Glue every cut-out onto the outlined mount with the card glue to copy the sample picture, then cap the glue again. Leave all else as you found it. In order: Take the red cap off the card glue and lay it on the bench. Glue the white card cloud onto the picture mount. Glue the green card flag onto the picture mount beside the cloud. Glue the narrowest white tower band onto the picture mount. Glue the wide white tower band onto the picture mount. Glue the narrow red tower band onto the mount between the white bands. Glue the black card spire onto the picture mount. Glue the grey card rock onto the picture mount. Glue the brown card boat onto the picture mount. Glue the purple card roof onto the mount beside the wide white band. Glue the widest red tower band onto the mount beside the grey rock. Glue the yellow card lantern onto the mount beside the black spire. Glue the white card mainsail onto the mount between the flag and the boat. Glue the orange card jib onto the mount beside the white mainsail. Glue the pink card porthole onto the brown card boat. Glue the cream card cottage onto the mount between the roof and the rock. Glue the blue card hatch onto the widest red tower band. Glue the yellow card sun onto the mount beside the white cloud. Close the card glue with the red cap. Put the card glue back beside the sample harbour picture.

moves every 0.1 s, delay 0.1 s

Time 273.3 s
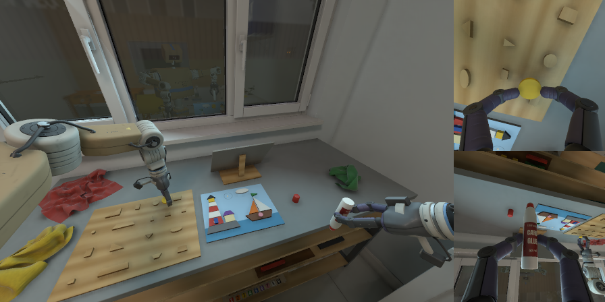C532 R577588313466571562412500452019t500483646i500518646e637535229 L437626357500600500442500581031t500525630i500477630e410538314 E514531

B501498484
B502496468
B503494453
B503493442
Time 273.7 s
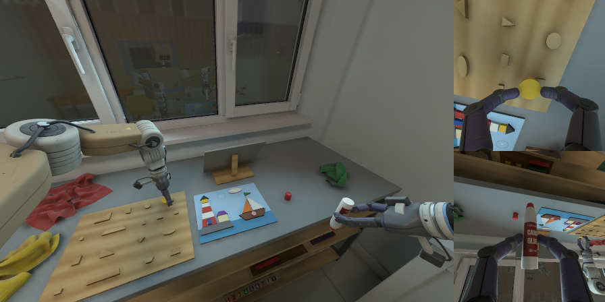C532 R577588313466571562412500452019t500483646i500518646e637535231 L437626358500600500442500581031t500525630i500477630e409538313 E514531

B504492433
B504492431
B504492434
B503492440
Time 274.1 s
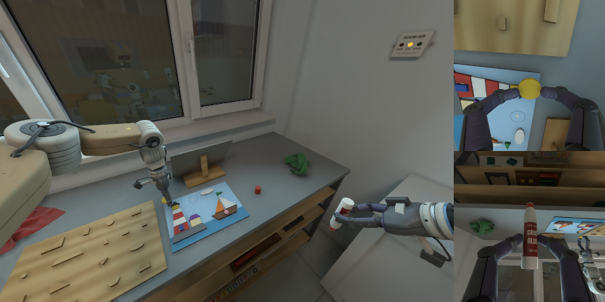C532 R577588313466571562412500452019t500483646i500518646e636535232 L437626357500600500442500581031t500525630i500477630e407538312 E514531

B503494451
B502496466
B501498485
hold
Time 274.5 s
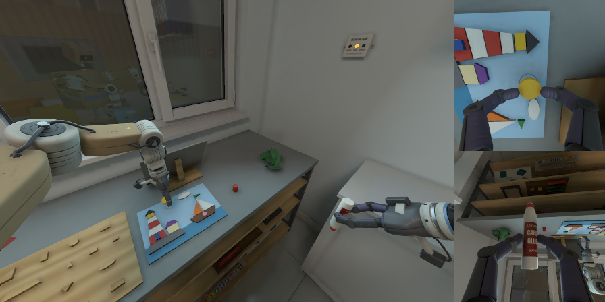C532 R577588313466571562412500452019t500483646i500518646e636535229 L437626357500600500442500581031t500525630i500477630e409538314 E514531

hold
L499503498 B500500500
L500507498
L500508498
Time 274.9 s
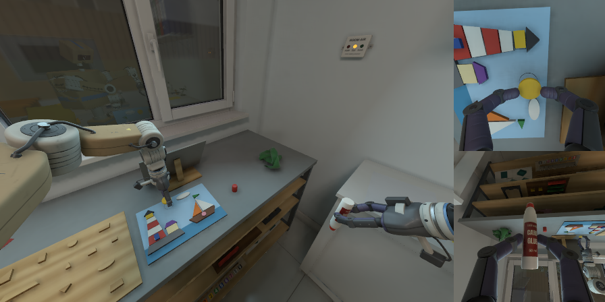C532 R577588313466571562412500452019t500483646i500518646e637535229 L437627357500600500442500581031t500525630i500477630e410538314 E514531

L499506498
L499503498
hold
hold
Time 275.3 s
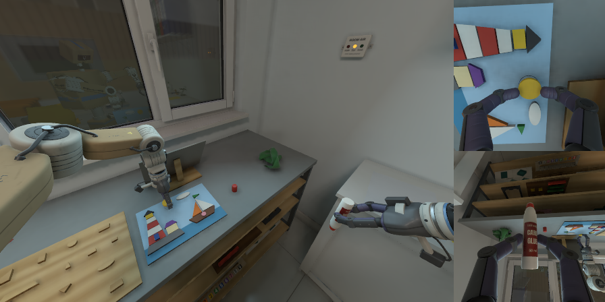C532 R577588313466571562412500452019t500483646i500518646e637535229 L437630357500600500442500581031t500525630i500477630e410540315 E514531

L500499499
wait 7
L501500499
L501502499
L501503498
L500503498
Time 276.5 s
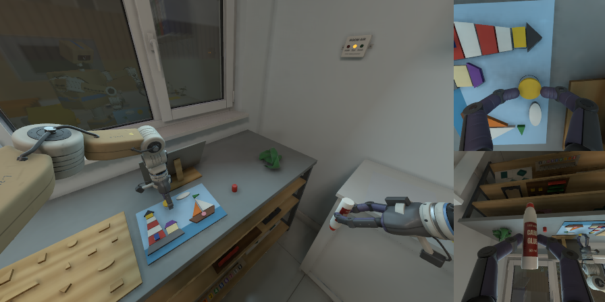C532 R577588313466571562412500452019t500483646i500518646e637535229 L437631357500600500442500581031t500525630i500477630e411540315 E514531

L500504499
L500505499
L500504499
L500502499t500497499i500504499
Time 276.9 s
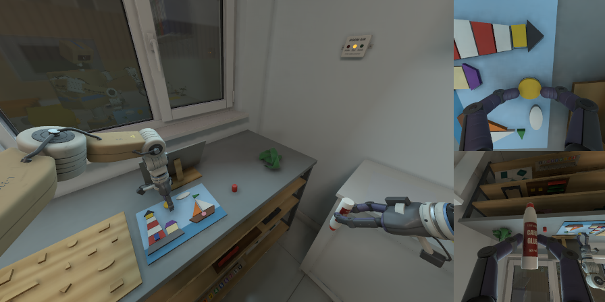C532 R577588313466571562412500452019t500483646i500518646e637535229 L438633357500600500442500581031t500525630i500477630e411542315 E514531

L499501499t500499500i500501500
Lt500501500i500499500
Lt500504500i500497500
Li500496500
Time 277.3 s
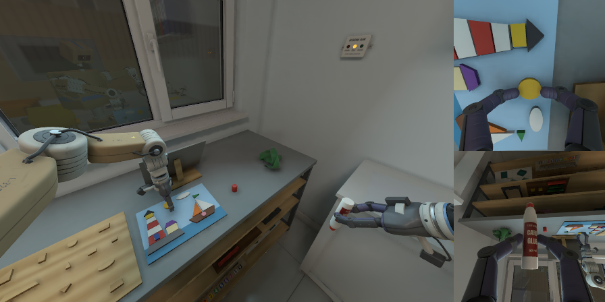C532 R577588313466571562412500452019t500483646i500518646e637535229 L438634357500600500442500581032t500525630i500477630e411542315 E514531

hold
L500498498
Li500499500
Lt500499500
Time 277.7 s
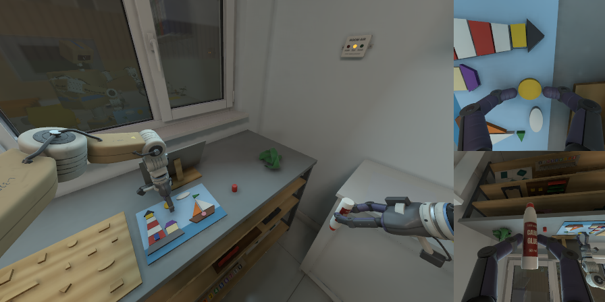C532 R577588313466571562412500452019t500483646i500518646e637535229 L438634357500600500442500581039t500529630i500473631e411542315 E514531

Lt500499500
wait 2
L500491499
L500483499
L499473499
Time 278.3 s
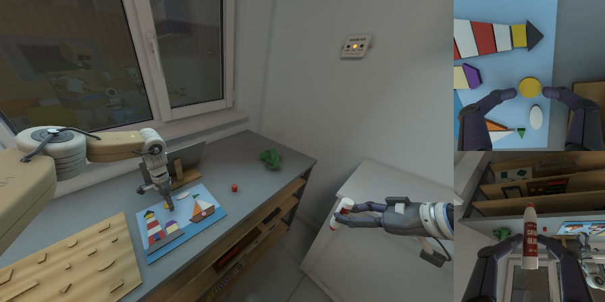C532 R577588313466571562412500452019t500483646i500518646e637535229 L438632357500600500442500581038t500528630i500473631e411542315 E514531

L499467499e503478498
L500471498e502477498
L500480498e504486499
L500488499e503494500
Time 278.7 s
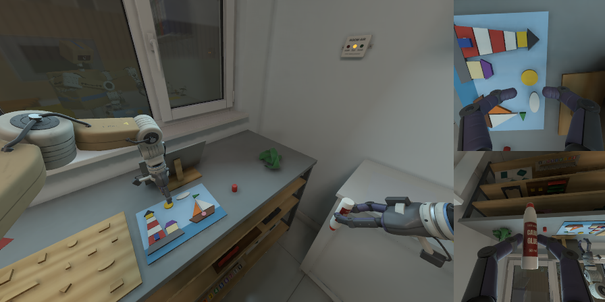C532 R577588313466571562412500452019t500483646i500518646e637535229 L438621357500600501442499581038t500528630i500473631e410533314 E514531

hold
L499499499
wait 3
Lt500502502i500498502
Lt500511510i500488510
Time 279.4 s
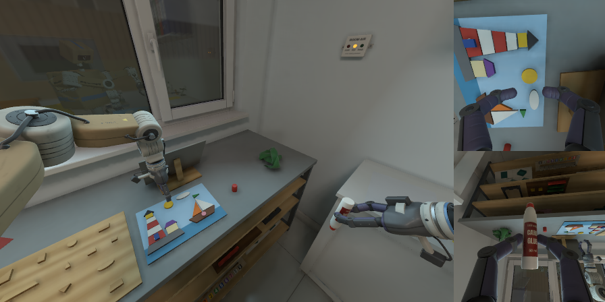C532 R577588313466571562412500452019t500483646i500518646e637535229 L438619357500600500442500581038t500528630i500473631e410532314 E514531

Lt500524516i500471516
Lt500539514i500464514
Li500470507
Lt500522500i500479500
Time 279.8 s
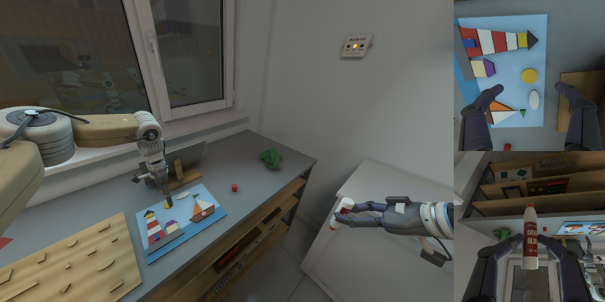C532 R577588313466571562412500452019t500483646i500518646e637535229 L438619357500600500442500581102t500560648i500441647e410532314 E514531

hold
Rt500521491i500468483 Li500495499
hold
L503499499501503499500t500488500i500512500
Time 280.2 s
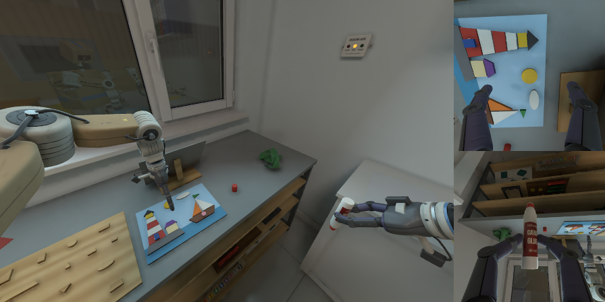C532 R577588313466571562412500452019t500483646i500518646e637535229 L438619357500600500442500581126t500574646i500426646e410532314 E514531

L509499500503510499500
L516499501505518499500t500489500i500511500
L522498502507525499500t500493499i500511499
L526498504509529499500t500494500i500511500
